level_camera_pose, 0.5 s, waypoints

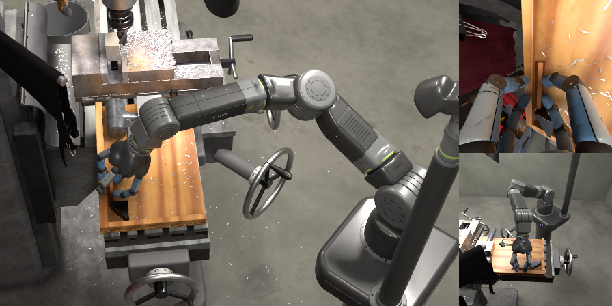R -215 1450 1091, -48 88 -5, 72 36 -59, 36, tips 0 -26 146, 26 0 147, 0 26 147, -26 0 146. Camera 1481, 4 77 64, 100 -5 0
R446863523452588495572536441036t500500500i500500500m500500500r500500500

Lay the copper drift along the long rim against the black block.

R450857523452588495572536441037t500499500i501500500m500502500r498500500
